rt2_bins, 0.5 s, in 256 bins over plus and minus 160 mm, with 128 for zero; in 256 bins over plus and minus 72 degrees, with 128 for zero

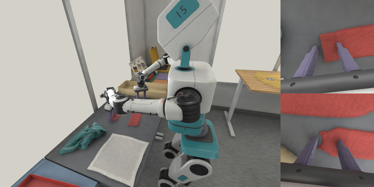R 430 -323 13, 3 2 -100, 83 56 4, 53. L 586 -21 15, 12 -3 -99, 1 -100 3, 52. Base. Camera 89 689 676, 29 -83 -47, -95 -29 -6

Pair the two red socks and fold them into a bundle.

0 138 135 128 130 126 128 223 128 116 128 125 127 128 215 128 128 128
